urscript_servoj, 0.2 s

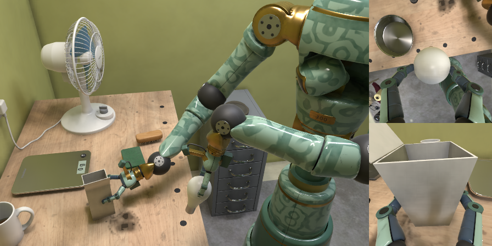R joints 8 33 -16 59 102 26 35, 436 -431 66, 84 -48 -24, -49 -87 1, 57, tips 0 -35 97, 0 33 97. L joints 65 -4 -79 81 -127 84 -70, 370 -157 206, 19 -20 -96, -86 -50 -6, 46, tips 0 31 96, 0 -26 96. Torso joints 524. Camera 788 104 717, -66 -48 -57, -59 81 0
servoj([0.1415, 0.5765, -0.2764, 1.0261, 1.7733, 0.4608, 0.6155]) # right
rq_move(80) # right
set_thumb([0.000, -0.035, 0.097]) # right
set_index([0.000, 0.033, 0.097]) # right
servoj([1.1320, -0.0718, -1.3820, 1.4068, -2.2248, 1.4582, -1.2227]) # left
rq_move(115) # left
set_thumb([0.000, 0.031, 0.096]) # left
set_index([0.000, -0.026, 0.096]) # left
set_torso([0.524])

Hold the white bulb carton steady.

rq_move(128) # right
set_thumb([0.000, -0.021, 0.096]) # right
set_index([0.000, 0.014, 0.095]) # right
rq_move(161) # left
set_thumb([0.000, 0.018, 0.095]) # left
set_index([0.000, -0.007, 0.092]) # left
